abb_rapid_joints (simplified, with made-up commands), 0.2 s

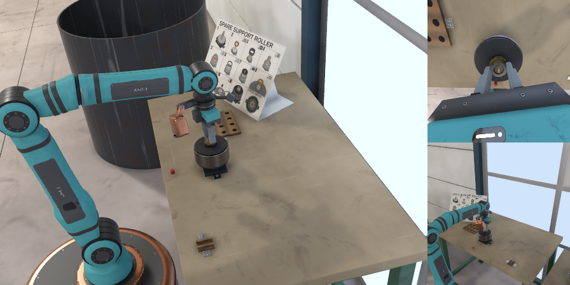R joints -4 -14 112 0 83 169, 505 33 129, 0 0 -100, 27 -96 0, 32. Base. Camera 344 -1288 1063, 11 80 -59, 98 -20 -10
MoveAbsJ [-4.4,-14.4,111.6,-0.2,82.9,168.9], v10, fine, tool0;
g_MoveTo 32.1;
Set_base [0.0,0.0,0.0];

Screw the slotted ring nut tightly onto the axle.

MoveAbsJ [-4.3,-14.5,111.6,-0.2,83.0,169.0], v10, fine, tool0;
g_MoveTo 0.2;
Set_base [0.0,-0.3,0.0];
